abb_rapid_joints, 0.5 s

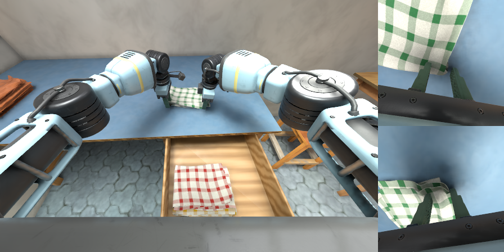R joints 121 5 -107 43 -78 70 130, 693 -78 819, 13 8 -99, -99 6 -12, 36. L joints 115 4 -88 33 87 -81 -64, 699 105 825, 6 -6 -100, -100 6 -7, 39. Torso joints 357. Base. Head 0 52. Camera 207 0 1252, 62 0 -78, 0 -100 0
T_ROB_R: MoveAbsJ [120.6,4.7,-107.2,42.6,-78.1,69.9,130.4], vmax, fine, tool0;
T_ROB_R: g_MoveTo 35.7;
T_ROB_L: MoveAbsJ [114.8,3.7,-88.1,33.4,86.7,-81.2,-63.8], vmax, fine, tool0;
T_ROB_L: g_MoveTo 38.6;
Set_torso [357.4];
Set_base [0.0,0.0,0.0];
Set_head [-0.1,51.7];

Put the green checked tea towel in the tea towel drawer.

T_ROB_R: MoveAbsJ [119.4,1.8,-106.2,35.7,-76.2,73.3,126.1], vmax, fine, tool0;
T_ROB_L: MoveAbsJ [114.2,3.5,-88.1,33.0,86.4,-80.7,-64.0], vmax, fine, tool0;
Set_head [-0.2,51.6];
